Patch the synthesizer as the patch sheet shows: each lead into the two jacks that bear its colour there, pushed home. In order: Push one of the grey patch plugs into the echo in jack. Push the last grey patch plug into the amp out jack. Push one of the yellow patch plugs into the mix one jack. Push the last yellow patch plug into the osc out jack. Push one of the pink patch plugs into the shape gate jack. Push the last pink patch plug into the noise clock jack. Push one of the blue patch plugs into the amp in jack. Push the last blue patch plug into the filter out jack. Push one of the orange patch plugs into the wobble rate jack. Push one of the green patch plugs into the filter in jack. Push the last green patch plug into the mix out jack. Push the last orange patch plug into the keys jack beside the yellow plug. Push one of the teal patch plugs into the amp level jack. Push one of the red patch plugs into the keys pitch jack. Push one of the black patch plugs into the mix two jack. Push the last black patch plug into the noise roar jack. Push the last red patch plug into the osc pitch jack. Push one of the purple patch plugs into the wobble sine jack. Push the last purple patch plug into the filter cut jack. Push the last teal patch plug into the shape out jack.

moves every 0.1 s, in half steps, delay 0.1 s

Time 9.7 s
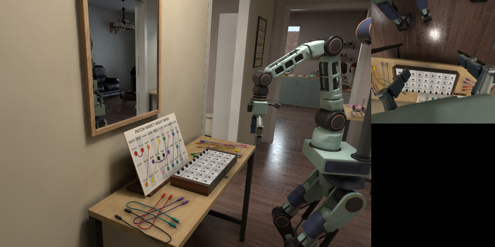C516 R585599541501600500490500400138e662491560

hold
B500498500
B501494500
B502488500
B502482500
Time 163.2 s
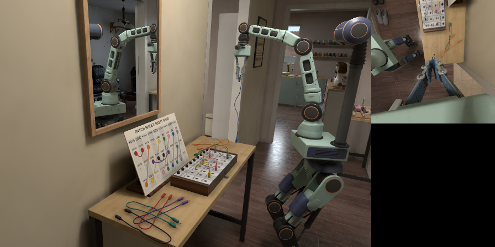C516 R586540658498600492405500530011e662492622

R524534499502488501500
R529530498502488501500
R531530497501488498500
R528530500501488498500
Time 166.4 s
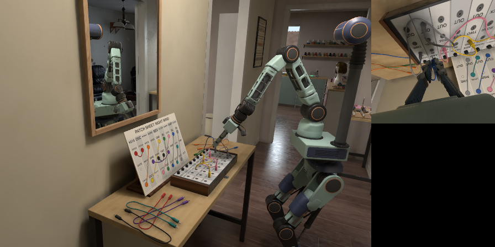C516 R549634606451583527454502411011e631504604

R497524503
hold
R499502502
hold
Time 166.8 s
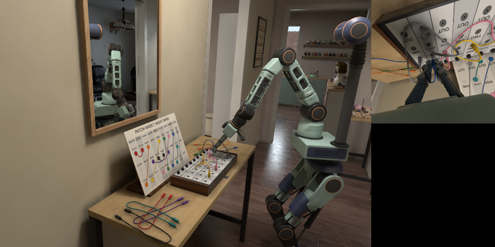C516 R549637606451583527454502411011e629506604

hold
R499506502505500504500
R499510502507500505500
R500512500505500504500
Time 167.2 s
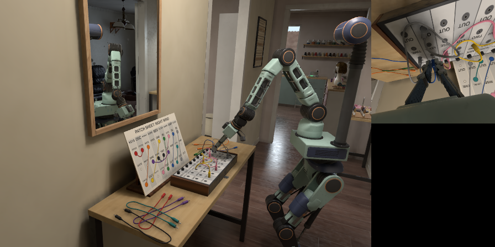C516 R548638607449581529454503411011e628507602

R500514500
R500516500
R499516502
R501512503
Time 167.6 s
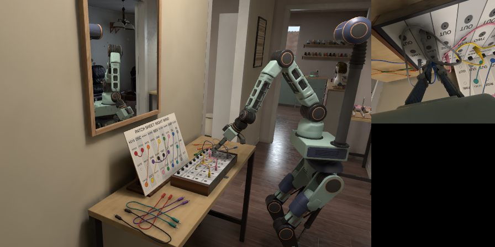C516 R548641606448580530454503411011e625509602

hold
hold
hold
R501512503
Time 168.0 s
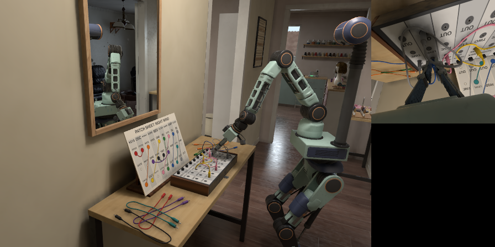C516 R548641606448580530454503411011e625509602

R502520501
R502524501
R502530501
hold
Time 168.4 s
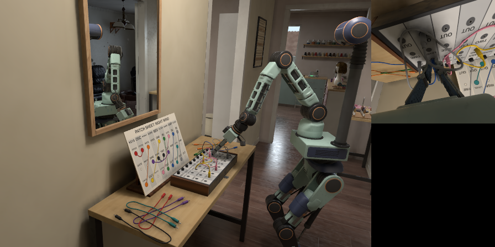C516 R548643606447579530454503411011e623511601

hold
R504520501
hold
hold
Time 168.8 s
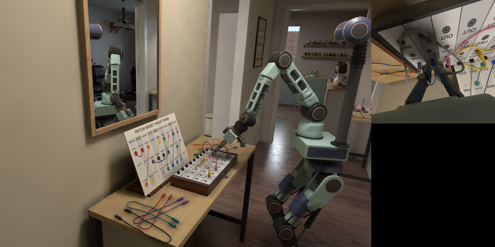C516 R548644606446579530454503411011e623511601

R501508503499500497500
R501498503501500498500
R499496502
R499496502502500501500
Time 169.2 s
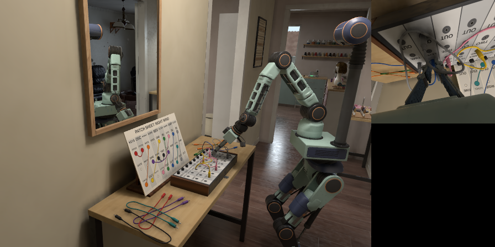C516 R548644606447579530454503411011e624511601

hold
hold
R499496502500502500510
R499496502500502500508
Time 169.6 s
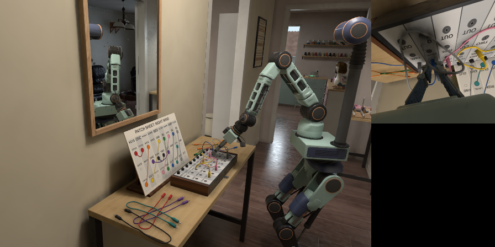C516 R548644606447579530454503411011e624511601

hold
hold
hold
hold
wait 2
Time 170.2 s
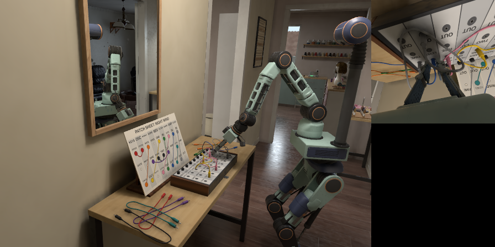C516 R548643607447579531453503412019e624510601

R500484500500500500505
R500464500
R501438503500498500500
R500422504499496497500
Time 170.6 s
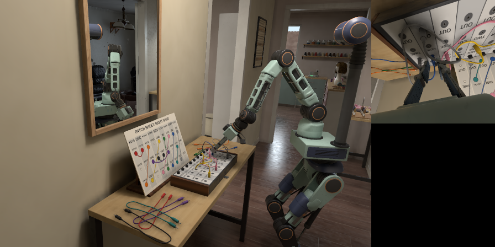C516 R548635607447579531454503411024e629506602

R500430511495490490500
R496446516494484483500
R493464519492480477500e524486565
R493476523490478475500e510498581
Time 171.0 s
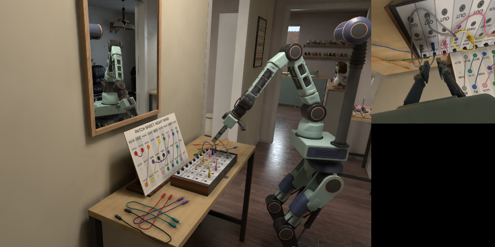C516 R548623609453586522464504407024e639500611

R494480528488476474500
R496480526487474472500
R499480530490474470500
R501478537492472471500
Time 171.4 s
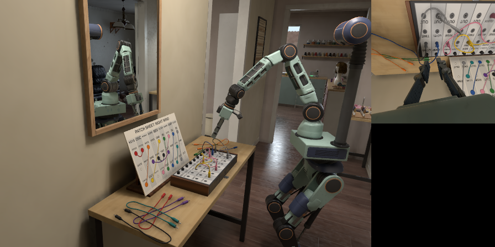C516 R547618616470595508481502402024e639502628

R503478542494472472500
R507476548496474471500
R512480552499474470500
R517484556501474470500
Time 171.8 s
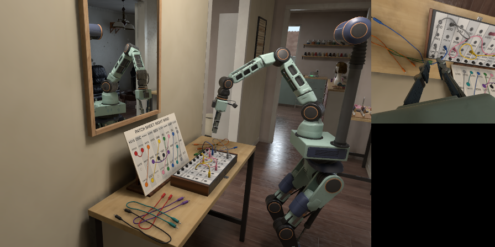C516 R548613626490600500502500400024e635509640

R521488557503474471500
R526492561505474470500
R531502563507474471500e472534522
R536510563509476471500e475532520
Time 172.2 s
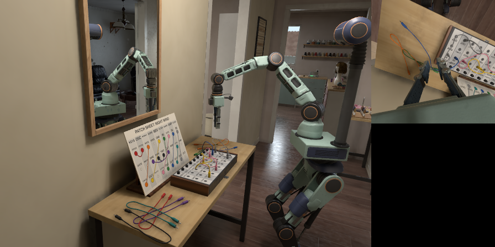C516 R554611638512599503521500402024e629516645

R542518563509476471500
R546528558511474472500
R549542555513474473500
R552552550513474473500
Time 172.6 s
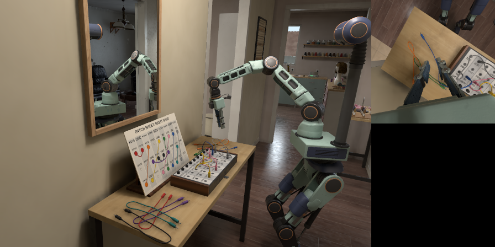C516 R563617652530594514540501408024e625521648

R552564543514474473500
R551570535516474474500
R548578527516476476500
R540576519514480480500e468542500
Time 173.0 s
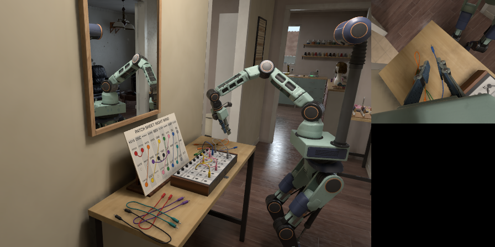C516 R574632660544585531557501418024e619528648

R525560512509486486500
R513540505505492493500
R506520500
hold
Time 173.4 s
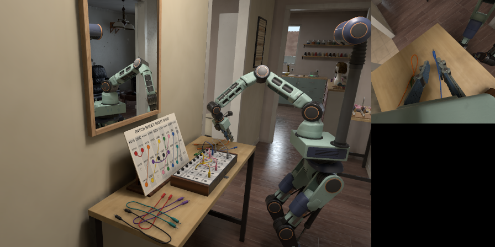C516 R578642661547580538562500422024e615533648

hold
R500500500
hold
R507508505504500495500
R515516510509502488500
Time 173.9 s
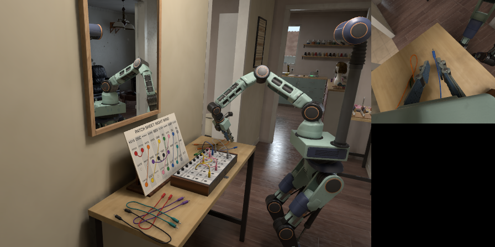C516 R579642662548579539562500422024e614534648

R524528516513502482500
R533534521518502475500
R536538524521500474500
R531538520517500477500
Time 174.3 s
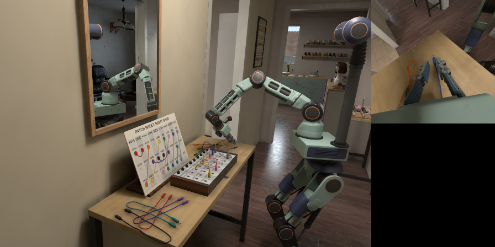C516 R585649666560565546561500421024e607545645

R521536512512500485500
R510534506507500494500
R504528501
R500522500500500500500
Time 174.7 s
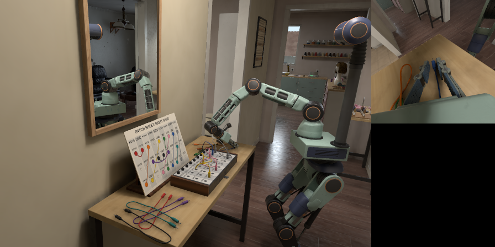C516 R588657668565557550561500421024e603553643

hold
R500508500
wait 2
R500506500499500502476
R500502500
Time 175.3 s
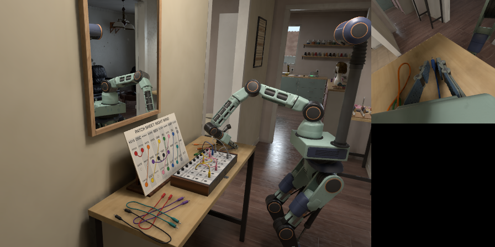C516 R588657668565557550561500421024e602554643

hold
hold
hold
R498486499499500502500
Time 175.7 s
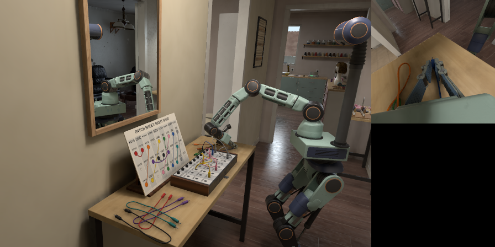C516 R588657668565557550561500421011e603554643

R499468497497502503500e514472509
R495444490495504509500e525448512
R495428481491508514500e534430511
R488422470486512520500e544422513
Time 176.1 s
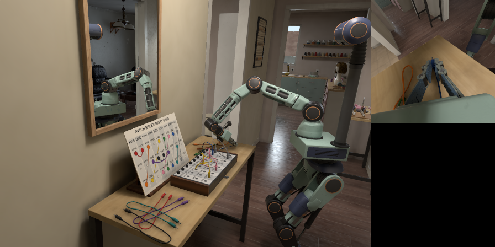C516 R587649666563562547559501419010e608543645

R485424462482514525500
R484430453481516527500
R481434448483516528500
R479440443483516528500
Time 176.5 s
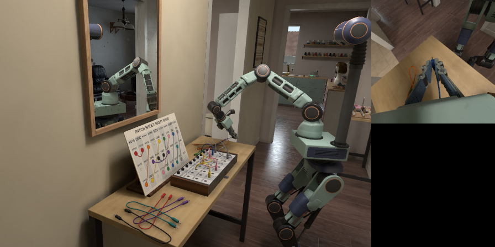C516 R584633657554578532551501414010e619526646

R478446440485516528500
R478454436484516530500
R478460434484516530500
R475466431486516531500e549456491
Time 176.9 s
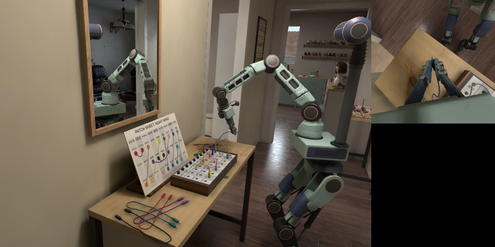C516 R580621644537591517540501408011e631513644

R474472428488516532500e547460488
R475478426488516532500
R475482424488516532500
R474488423490516532500
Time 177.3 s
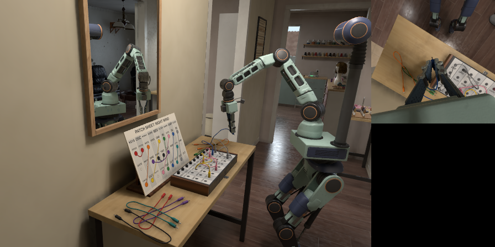C516 R574616628516599505529501404011e641505640

R474494423492516533500
R474498422492514533500
R473502419493514534500
R474508422495514535500
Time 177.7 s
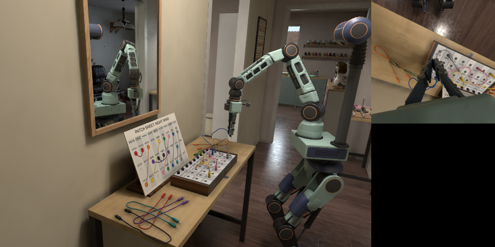C516 R569615611491600499517500401011e647498631

R474512422495516535500
R476518422495516535500
R475522424498514533500
R480522435497512529500e489498444
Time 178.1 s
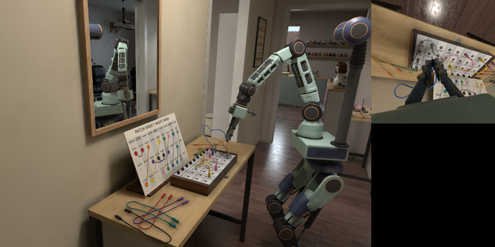C516 R564618594466594499505501400011e649495618

R483522444497510525500e485502449
R486524454498510521500e484504440
R489530457499510519500e479508436
R490536464498508516500
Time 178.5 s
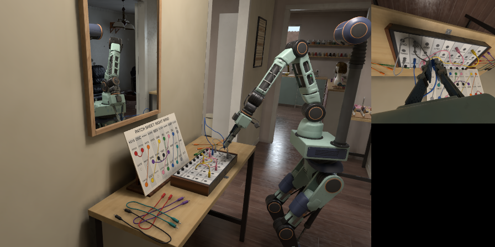C516 R560623582450587501497500400011e645496606

R492542476498506512500
R494546487499504508500
R496544494
R499534497
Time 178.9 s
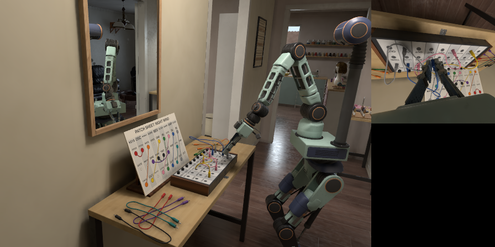C516 R559633578444583503494499400011e636501602

R500520500
hold
hold
hold
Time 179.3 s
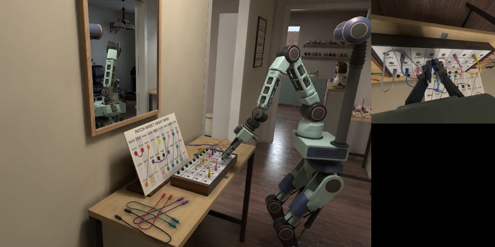C516 R559637577444582502494498400011e633503602

hold
hold
R497506501497500501500
R497512501
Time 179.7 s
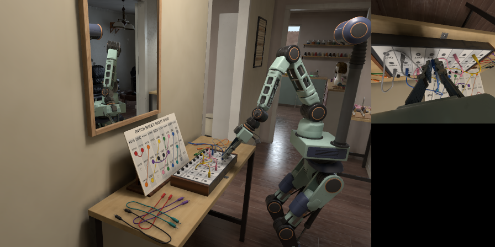C516 R559637577443582502494498400011e633503603

R497514501
R500512500
R500514500
R500516500
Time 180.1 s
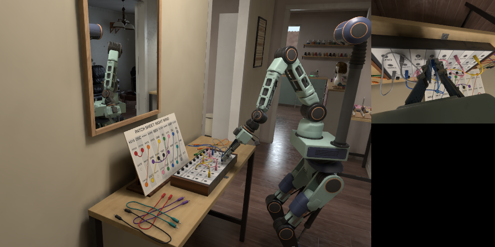C516 R558640578443582501494497400011e630505604

R500512500
hold
hold
hold
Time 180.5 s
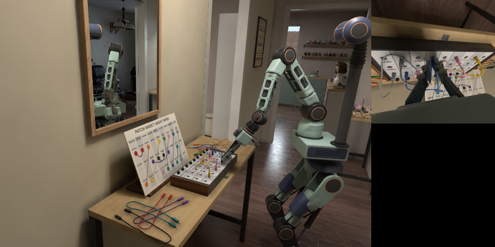C516 R558641578442582501494497400010e629506604

hold
hold
R500508500
R500512500
R500512500
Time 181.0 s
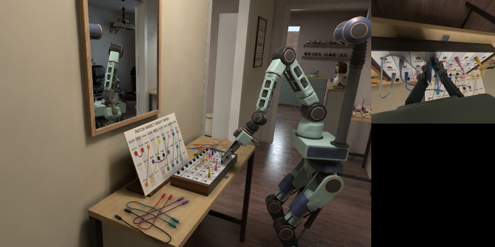C516 R558641578443582501494497400010e628506604

hold
hold
R502516501
R503520499
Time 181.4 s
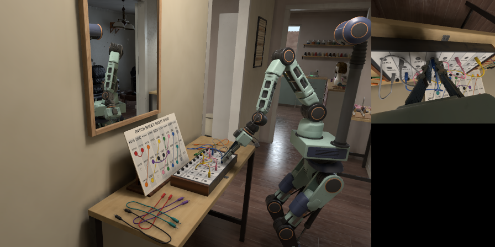C516 R558642578442581501494497400011e628507605

R503526499
R502530501
R502530501
hold
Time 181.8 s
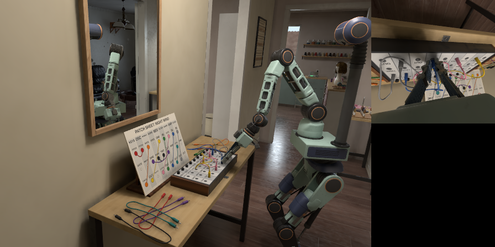C516 R558643577441581502494497400011e626508605

hold
R500512500498500493510
R499500502498500493506
R495488502500500494500
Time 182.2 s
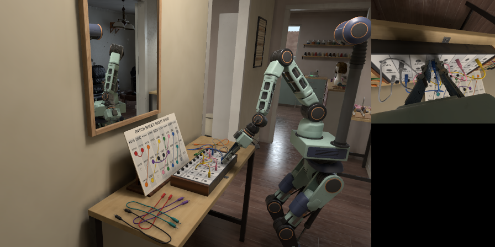C516 R558644578443582501494497400021e627508605

R499480502500500494500
R499488502501500487500e523484473
R497492501501500485500e523486462
R496490499499500485500e516492474
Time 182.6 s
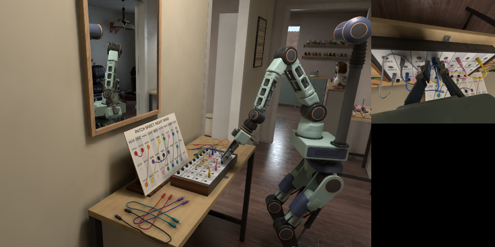C516 R558641578449586502494498400017e631505600

R494492500499500485500
R491494501498500482500
R493496502500500478500e476512553
R496496500499500474500
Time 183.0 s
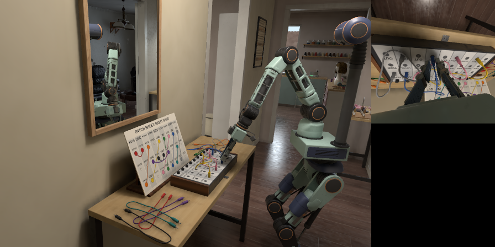C516 R556639578461592501493498400017e630505605

R496496499500498468500
R496496500498498465500
R494494500498500465500
R494494500498500467500
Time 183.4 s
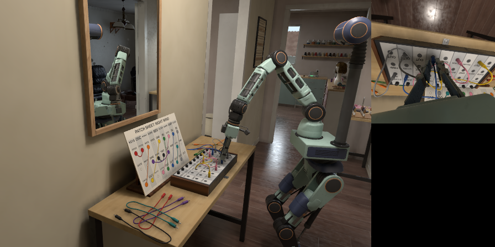C516 R555637578485599501493500400017e621513617

R496496500497498473500
R497498501499498480500
hold
hold
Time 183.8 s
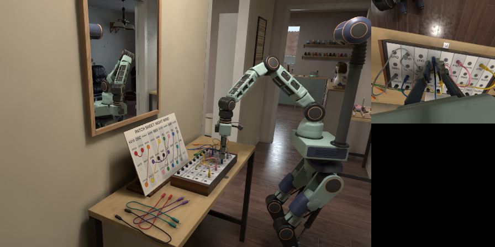C516 R554637578501600500494500400017e615519620

R500500500
R500500500500500500483
hold
hold
